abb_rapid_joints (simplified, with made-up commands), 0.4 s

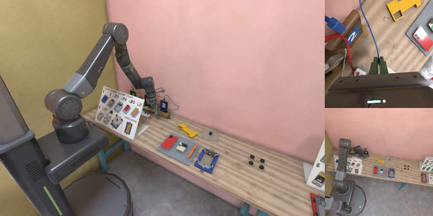R joints 3 59 89 -32 38 68, 566 -158 78, -5 -32 -95, -70 -66 26, 6. Torso joints 439. Base. Camera -229 -712 711, 72 45 -52, 54 -84 2
MoveAbsJ [3.4,58.7,89.3,-31.5,37.9,68.0], v10, fine, tool0;
g_MoveTo 5.6;
Set_torso [439.4];
Set_base [0.0,0.0,0.0];

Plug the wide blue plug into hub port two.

MoveAbsJ [-0.4,58.1,92.4,-36.6,36.3,93.5], v80, fine, tool0;
g_MoveTo 7.2;
